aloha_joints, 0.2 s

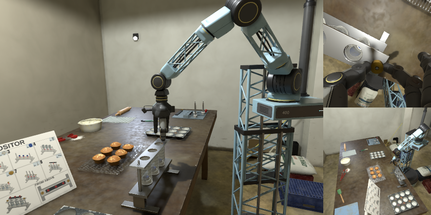R joints 57 46 -41 103 41 46 62, 101 -668 211, 0 -1 -100, -100 1 0, 21, tips 0 -24 175, 30 96 176, 0 21 177, -30 94 176. Torso joints 720. Base. Camera 1129 -757 566, -98 8 -20, 9 100 -3
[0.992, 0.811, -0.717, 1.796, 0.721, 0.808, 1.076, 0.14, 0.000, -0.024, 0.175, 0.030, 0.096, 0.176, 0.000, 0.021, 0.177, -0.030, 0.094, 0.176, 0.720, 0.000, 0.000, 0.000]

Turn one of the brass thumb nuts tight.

[0.992, 0.808, -0.719, 1.797, 0.723, 0.812, 1.082, 0.04, 0.000, -0.008, 0.168, 0.030, 0.096, 0.176, 0.000, -0.005, 0.165, -0.030, 0.094, 0.176, 0.720, 0.000, 0.000, 0.000]
